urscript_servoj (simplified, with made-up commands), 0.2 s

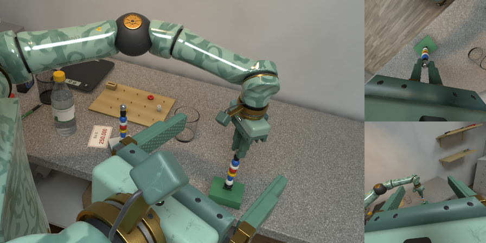R joints 66 66 -2 140 -118 78 15, 373 -216 1447, 80 60 -7, 60 -80 -3, 110. L joints 106 10 -116 50 -95 97 -167, 604 126 1084, -1 0 -100, -13 99 0, 17. Torso joints 397. Base. Camera 247 -444 1699, 25 72 -64, 96 -24 11
right: servoj([1.1573, 1.1486, -0.0331, 2.4355, -2.0643, 1.3566, 0.2680])
right: rq_move(0)
left: servoj([1.8550, 0.1720, -2.0181, 0.8673, -1.6497, 1.6853, -2.9158])
left: rq_move(215)
set_torso([0.397])
set_base([0.000, 0.000, 0.0000])

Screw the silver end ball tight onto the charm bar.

left: servoj([1.8530, 0.1689, -2.0186, 0.8608, -1.6493, 1.6865, -2.9196])
left: rq_move(162)
set_base([0.000, 0.000, 0.0001])
